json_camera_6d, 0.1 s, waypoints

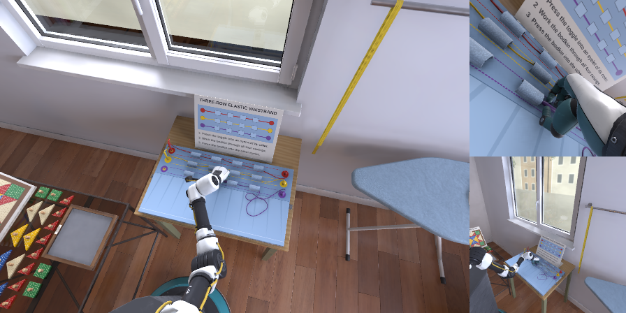R -71 121 1212, 14 51 85, 23 -85 47, 2, tips 18 34 106, 19 58 107, 6 43 73, -10 40 65, -21 39 58. Base. Camera 1118, -1 -48 -88
{"arm": {"position": [-0.071, 0.121, 1.212], "rotation": [-0.963, -0.135, 0.233, 0.233, -0.851, 0.470], "gripper": 0.002, "thumb": [0.018, 0.034, 0.106], "index": [0.019, 0.058, 0.107], "middle": [0.006, 0.043, 0.073], "ring": [-0.010, 0.040, 0.065], "little": [-0.021, 0.039, 0.058]}, "base": [0.000, 0.000, 0.000]}

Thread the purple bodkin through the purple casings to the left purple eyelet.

{"arm": {"position": [-0.056, 0.125, 1.209], "rotation": [-0.963, -0.134, 0.234, 0.233, -0.851, 0.470], "gripper": 0.007, "thumb": [0.018, 0.031, 0.106], "index": [0.018, 0.063, 0.107], "middle": [0.006, 0.043, 0.073], "ring": [-0.010, 0.040, 0.064], "little": [-0.021, 0.039, 0.058]}, "base": [0.000, 0.000, 0.001]}
